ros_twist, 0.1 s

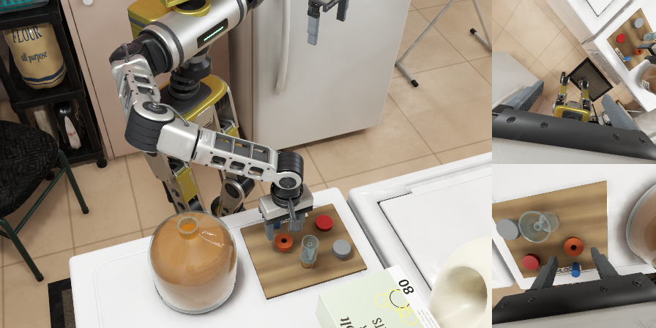R 531 -248 77, 0 0 -100, -50 -87 0, 62. L 395 83 393, 0 0 -100, 0 -100 0, 110. Camera 903 -835 1085, -42 51 -75, 78 63 -1

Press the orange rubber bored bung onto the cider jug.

right_twist: {linear: {x: 0.011, y: -0.006, z: -0.042}, angular: {x: 0.00, y: 0.00, z: 0.00}}
right_gripper: {position: 0.062}
left_twist: {linear: {x: 0.000, y: 0.000, z: 0.000}, angular: {x: 0.00, y: 0.00, z: 0.00}}
left_gripper: {position: 0.110}
